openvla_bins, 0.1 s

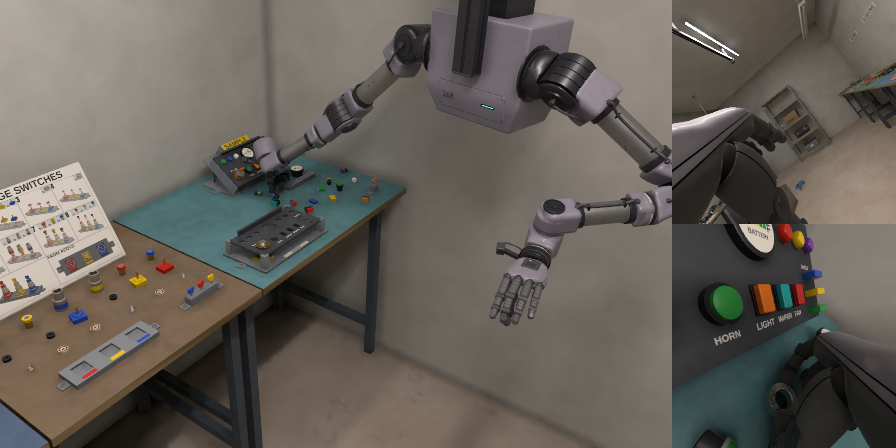R -221 -126 2211, 0 87 49, 26 -47 84, 15, tips 13 25 109, 23 67 110, 5 43 67, -11 40 59, -27 37 54. L 333 186 1209, -33 94 -11, 38 24 89, 96, tips 15 12 123, 26 -105 124, 5 -106 125, -16 -106 122, -40 -102 103. Base. Camera 981, 1 -87 -49

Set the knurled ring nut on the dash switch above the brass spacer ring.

128 126 127 128 128 128 1 128 128 128 128 128 128 128 128 127 128 128 128 128 128 127 128 128 128 128 128 128 255 128 128 128 128 128 128 128 128 128 128 128 128 128 128 128 128 128 128
